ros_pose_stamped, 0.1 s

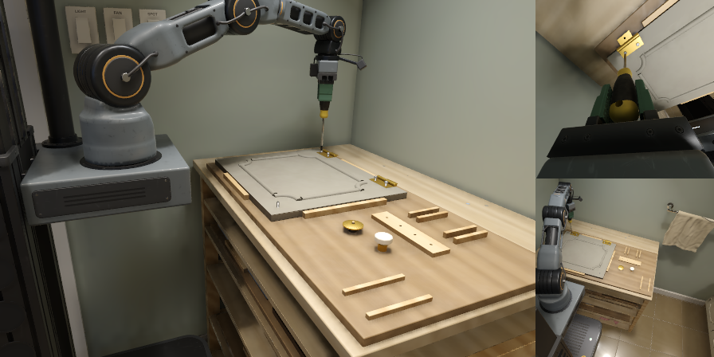R 649 208 207, -1 0 -100, -41 -91 1, 33. Base. Camera 50 -822 362, 36 87 -33, 93 -37 1
pose: {position: {x: 0.6487, y: 0.2081, z: 0.2071}, orientation: {x: 0.978, y: -0.210, z: -0.005, w: 0.002}}
gripper: {position: 0.0329}
base: {forward: 0.0000, left: 0.0000, turn_left: 0.000}

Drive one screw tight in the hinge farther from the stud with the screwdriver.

pose: {position: {x: 0.6475, y: 0.2072, z: 0.2071}, orientation: {x: 1.000, y: 0.016, z: -0.005, w: 0.004}}
gripper: {position: 0.0012}
